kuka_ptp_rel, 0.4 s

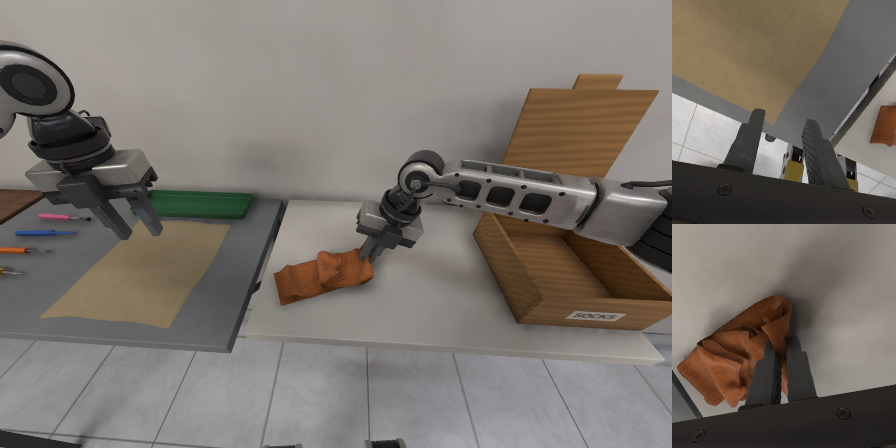R joints 77 38 -87 99 -93 71 -113, 455 -84 815, 4 31 -95, -12 -94 -31, 7. L joints 83 63 -69 107 92 -105 53, 416 299 942, 0 0 -100, 15 -99 0, 36. Torso joints 329. Base. Head -2 42. Camera 123 -4 1209, 74 -3 -67, -4 -100 0

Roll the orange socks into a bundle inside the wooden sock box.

R: PTP_REL {A1 7.99, A2 -12.19, A3 -0.07, A4 -3.25, A5 3.77, A6 11.71, A7 -2.19}
R: GRIP(7.4)
L: PTP_REL {A1 -0.12, A2 -0.03, A3 -0.08, A4 0.08, A5 -0.12, A6 0.14, A7 0.07}
SET_torso({t1 1.4})
